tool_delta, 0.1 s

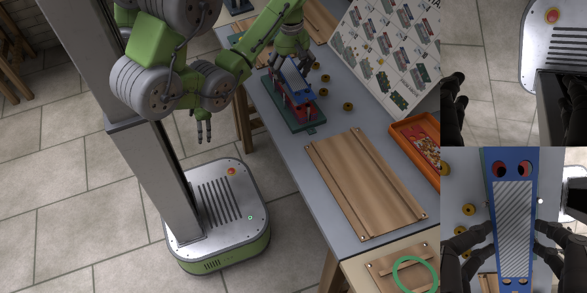R 106 693 786, 0 100 0, -97 0 -25, 50, tips 19 -33 146, 18 33 146, -18 33 146, -18 -33 146. L -251 1076 952, -27 96 5, 28 12 -95, 126, tips 18 74 147, 18 -74 147, -18 -74 147, -18 74 147. Base. Camera 1601, -12 78 61, 99 15 0

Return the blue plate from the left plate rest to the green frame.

R506501504500501496485t500517495i500475493m500475493r500524493 L500500500 B500500500
